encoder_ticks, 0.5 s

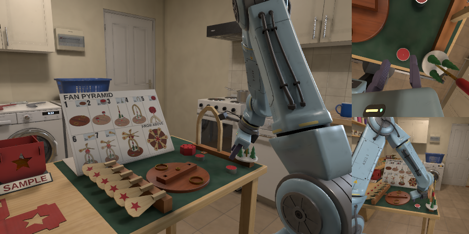R joints 14 25 -40 127 58 47 28, 412 -265 942, 45 6 -89, 48 -86 18, 45. Torso joints 487. Camera -37 407 1208, 74 -65 -19, -66 -75 1
2208,2329,1598,3495,2707,2582,2369,45,487

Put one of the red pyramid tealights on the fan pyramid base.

2214,2367,1572,3488,2743,2637,2546,45,487
